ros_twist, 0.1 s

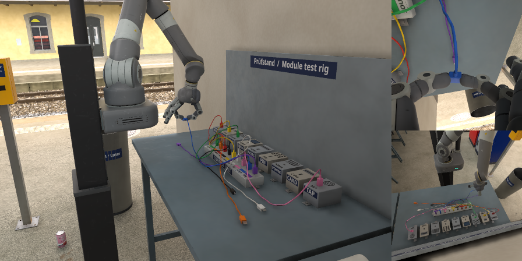R 389 279 165, -11 28 -95, -97 16 16, 14, tips 0 -22 157, 30 94 176, 0 15 160, -30 94 176. Base. Camera -128 -1163 554, 36 89 -28, 93 -38 -3

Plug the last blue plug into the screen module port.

twist: {linear: {x: -0.078, y: -0.252, z: 0.080}, angular: {x: -0.68, y: 0.17, z: 0.27}}
gripper: {position: 0.000}
thumb: {thumb_x: 0.000, thumb_y: 0.000, thumb_z: 0.000}
index: {index_x: 0.000, index_y: 0.000, index_z: 0.000}
middle: {middle_x: 0.000, middle_y: 0.000, middle_z: 0.000}
ring: {ring_x: 0.000, ring_y: 0.000, ring_z: 0.000}
cmd_vel: {linear: {x: 0.000, y: 0.000}, angular: {z: 0.00}}
